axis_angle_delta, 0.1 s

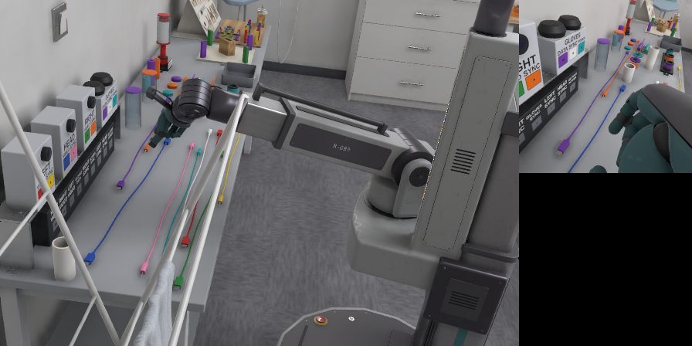R 656 187 202, 47 13 -87, 28 -96 1, 20, tips 17 20 105, 17 74 106, 6 36 87, -9 32 78, -19 33 71. Base. Camera 61 1417 874, 22 -85 -48, -95 -30 10

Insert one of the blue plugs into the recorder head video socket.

position: 0.8 -3.9 -0.2; rotation: -0.06 -0.01 -1.00 10.0; gripper: 1.3; thumb: 0.1 0.4 -0.1; index: 0.1 -0.6 0.0; middle: 0.0 0.0 0.0; ring: 0.0 -0.1 0.0; little: 0.1 0.0 0.0
base: 0.0 0.0 0.0
